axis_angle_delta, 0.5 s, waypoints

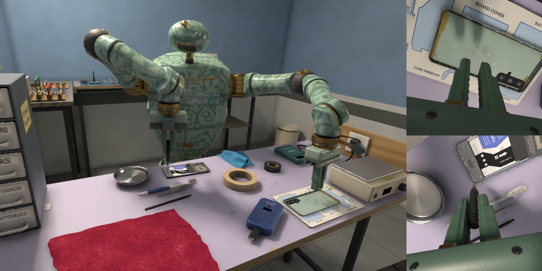R 550 -73 106, 1 -1 -100, -9 100 -1, 11. L 683 370 54, 7 2 -100, 53 -85 2, 12. Base. Camera 1282 -34 419, -94 9 -34, 8 100 5

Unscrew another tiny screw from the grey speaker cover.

right position: 0.1 0.1 -0.1; rotation: 0.01 -0.01 -1.00 66.8; gripper: 0.0
left position: 0.0 0.0 0.0
base: 0.0 0.0 0.0
